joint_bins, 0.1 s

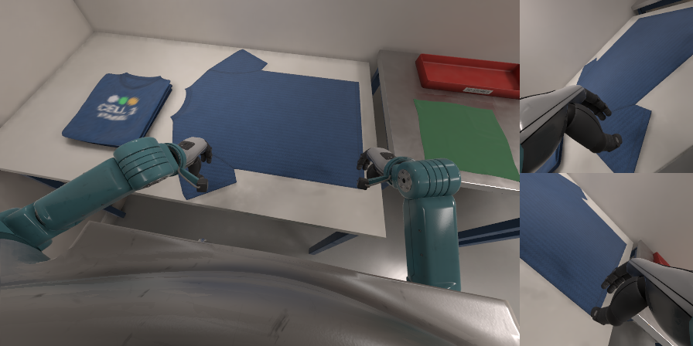R joints 4 14 -8 125 6 -84 15, 428 -228 73, 0 0 -100, 100 0 0, 40, tips 15 20 124, 21 74 125, 4 76 125. L joints 10 46 -35 142 11 -89 54, 356 207 105, 0 0 -100, -100 0 0, 39, tips 16 -20 124, 21 -74 125, 4 -76 125. Torso joints 329. Base. Camera 123 11 585, 45 8 -89, 18 -98 0

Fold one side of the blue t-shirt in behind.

128 129 129 123 130 133 127 82 127 112 131 128 139 130 128 133 129 119 134 131 124 125 141 130 81 126 144 131 128 117 130 128 123 129 128 128 128 128
